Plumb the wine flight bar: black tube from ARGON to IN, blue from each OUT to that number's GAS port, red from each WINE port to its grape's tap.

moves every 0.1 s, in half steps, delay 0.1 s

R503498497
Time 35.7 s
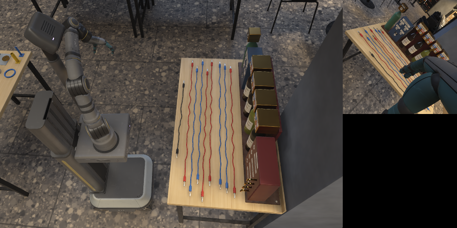C558 R394757510500600500600500498081t513490603i518589604m503590605e381734434

R503494497
R503480497e500482500
R503460497e500464500
R503442497e500448500
R502436496e500444503
R502438496e498444501
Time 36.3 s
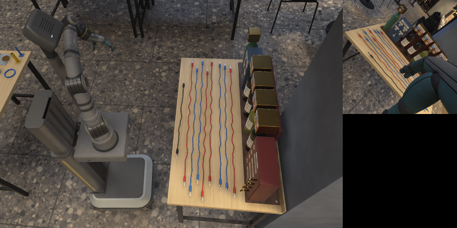C558 R394751510500600500600500497081t513490603i518589604m503590605e381728434

R503450497e500444497
R503468497e502456496
hold
hold
hold
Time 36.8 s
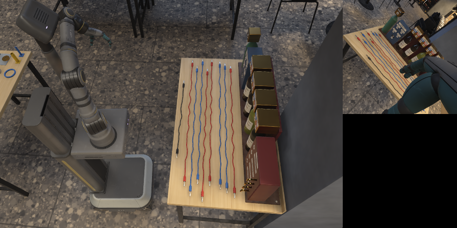C558 R394743510500600500600500498081t513490603i518589604m503590605e381720434

hold
hold
hold
Re510500502
hold
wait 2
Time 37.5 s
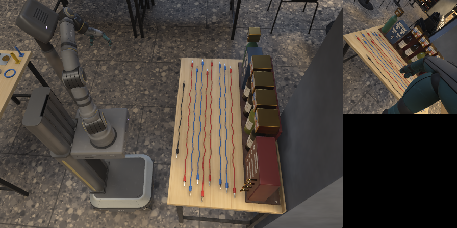C558 R395743510500600500600500497081t513490603i518589604m503590605e382720434

hold
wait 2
B500502500
B502506500
B504511499
B506517499
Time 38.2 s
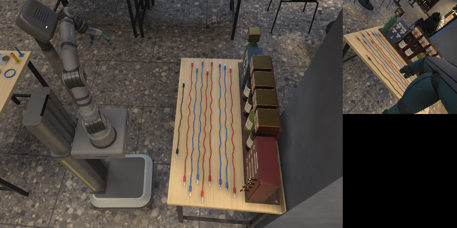C558 R395743511500600500600500497081t513490603i518589604m503590605e383720436

B507523499
B509530498
B511535498
B513540498
B515545497
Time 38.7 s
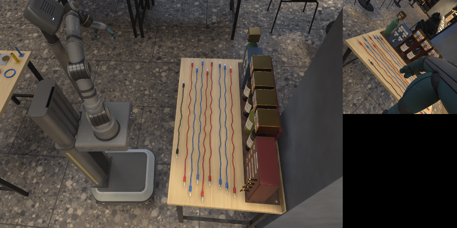C558 R401743527500600500600500497081t513490603i518589604m503590605e388720452

R502498499 B516550497
B517554497
B518558497
B520562496
B521566496
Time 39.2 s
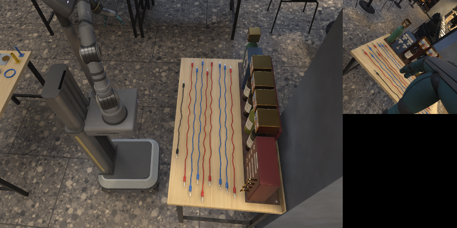C558 R412743555500600500600500496081t513490603i518589604m503590605e398720479

B522569496
B522571496
B523572495
B524573495
B524575496
